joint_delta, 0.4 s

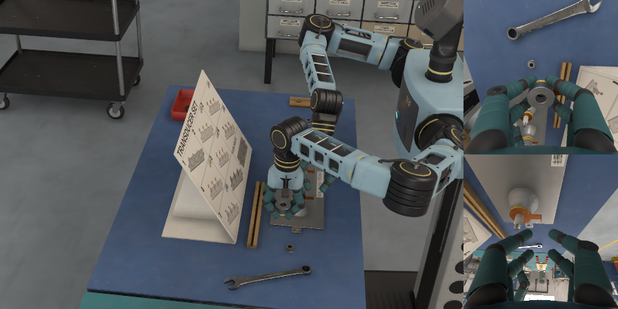R joints 102 15 -99 113 -94 48 106, 356 143 98, 10 55 -83, -99 9 -6, 23, tips 19 -20 131, 19 19 131, -19 20 131, -19 -19 131. L joints 119 60 -114 110 -77 87 42, 447 262 115, 1 1 -100, 100 -8 1, 11, tips 19 14 129, 19 -14 130, -19 -16 130, -19 16 130. Torso joints 591. Base. Camera 565 1517 1164, 1 -82 -58, -100 -2 2

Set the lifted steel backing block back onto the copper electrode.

R549655539596623605407501t500500500i500500500m500500500r500500501 L498380528577543455706489t499496498i500509497m500510496r500490496 B500500500
